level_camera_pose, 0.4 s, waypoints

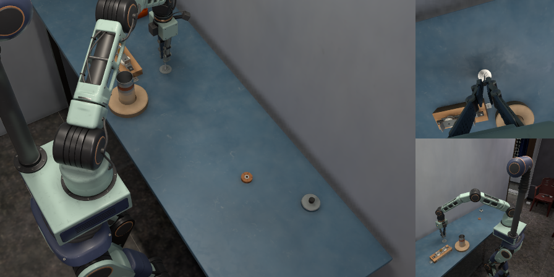R -113 1415 1371, 0 100 0, 56 0 -83, 11. Base. Camera 1492, 2 82 58, 100 -3 0
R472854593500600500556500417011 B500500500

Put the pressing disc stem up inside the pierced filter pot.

R466827586500600500556500417007
